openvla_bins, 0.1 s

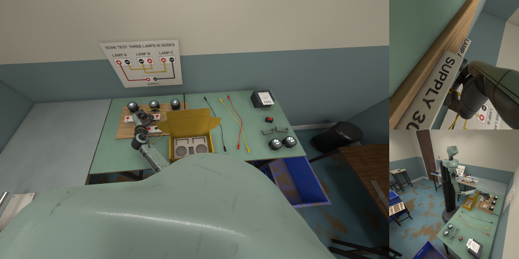R -303 -105 871, 41 -61 68, -91 -34 24, 0, tips 21 43 129, 25 66 131, 8 55 75, -14 51 68. Base. Camera 755, 0 -50 -86

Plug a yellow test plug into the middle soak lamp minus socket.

128 127 127 128 128 128 0 126 121 131 126 135 134 128 128 128 128 128 128 128 128 128
